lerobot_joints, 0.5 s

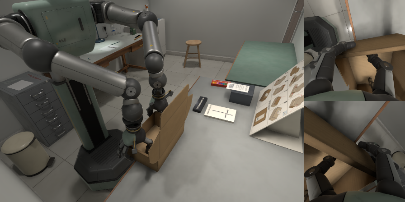R joints 86 5 -125 53 -64 17 -88, 617 -127 799, -6 -7 -100, -63 -77 9, 104, tips 0 -52 139, 23 18 146, 0 70 147, -23 48 147. L joints 85 7 -111 60 -72 6 -45, 595 82 828, -5 5 -100, 98 -17 -6, 89, tips 0 39 148, 23 -6 142, 0 -69 146, -23 -48 147. Torso joints 769. Base. Camera 998 -396 1388, -56 60 -58, 77 64 -9
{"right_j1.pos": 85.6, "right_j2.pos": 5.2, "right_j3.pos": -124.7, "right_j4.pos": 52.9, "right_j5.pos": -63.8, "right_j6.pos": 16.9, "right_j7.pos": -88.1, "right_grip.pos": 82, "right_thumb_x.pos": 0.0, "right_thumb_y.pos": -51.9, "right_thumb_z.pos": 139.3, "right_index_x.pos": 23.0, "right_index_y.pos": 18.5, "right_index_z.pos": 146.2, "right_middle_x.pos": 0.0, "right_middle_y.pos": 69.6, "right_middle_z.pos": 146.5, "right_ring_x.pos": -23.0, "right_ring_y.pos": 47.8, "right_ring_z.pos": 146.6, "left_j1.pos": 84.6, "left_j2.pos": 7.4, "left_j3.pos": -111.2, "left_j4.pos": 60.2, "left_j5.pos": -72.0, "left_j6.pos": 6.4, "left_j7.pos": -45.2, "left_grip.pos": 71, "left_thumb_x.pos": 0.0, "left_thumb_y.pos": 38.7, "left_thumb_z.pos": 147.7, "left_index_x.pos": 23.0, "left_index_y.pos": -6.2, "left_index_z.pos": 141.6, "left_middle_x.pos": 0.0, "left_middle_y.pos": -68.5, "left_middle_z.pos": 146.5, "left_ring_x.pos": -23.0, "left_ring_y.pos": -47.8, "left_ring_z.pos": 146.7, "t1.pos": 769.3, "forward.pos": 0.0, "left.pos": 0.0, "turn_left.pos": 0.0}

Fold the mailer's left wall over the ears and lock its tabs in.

{"right_j1.pos": 85.0, "right_j2.pos": 3.4, "right_j3.pos": -126.0, "right_j4.pos": 50.3, "right_j5.pos": -65.1, "right_j6.pos": 18.4, "right_j7.pos": -88.9, "right_grip.pos": 67, "right_thumb_x.pos": 0.0, "right_thumb_y.pos": -39.5, "right_thumb_z.pos": 147.8, "right_index_x.pos": 23.0, "right_index_y.pos": 19.7, "right_index_z.pos": 146.2, "right_middle_x.pos": 0.0, "right_middle_y.pos": 69.1, "right_middle_z.pos": 146.2, "right_ring_x.pos": -23.0, "right_ring_y.pos": 47.7, "right_ring_z.pos": 146.7, "left_j1.pos": 86.8, "left_j2.pos": 7.4, "left_j3.pos": -114.7, "left_j4.pos": 62.3, "left_j5.pos": -70.3, "left_j6.pos": 8.6, "left_j7.pos": -38.8, "left_grip.pos": 58, "left_thumb_x.pos": 0.0, "left_thumb_y.pos": 27.3, "left_thumb_z.pos": 146.9, "left_index_x.pos": 23.0, "left_index_y.pos": 5.9, "left_index_z.pos": 134.8, "left_middle_x.pos": 0.0, "left_middle_y.pos": -68.8, "left_middle_z.pos": 146.4, "left_ring_x.pos": -23.0, "left_ring_y.pos": -47.6, "left_ring_z.pos": 146.8, "t1.pos": 766.9, "forward.pos": 0.2, "left.pos": 0.1, "turn_left.pos": 0.0}
